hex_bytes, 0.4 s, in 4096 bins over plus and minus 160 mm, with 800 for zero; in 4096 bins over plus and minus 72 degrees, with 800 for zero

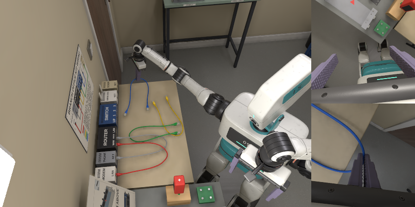R -163 1161 1105, -12 99 -6, -41 0 91, 4. L 286 816 283, 0 100 0, -73 0 69, 128. Base. Camera 2075, -3 79 61, 100 4 0

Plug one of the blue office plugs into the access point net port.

800800800800800800FFB800800800800800800000800800800
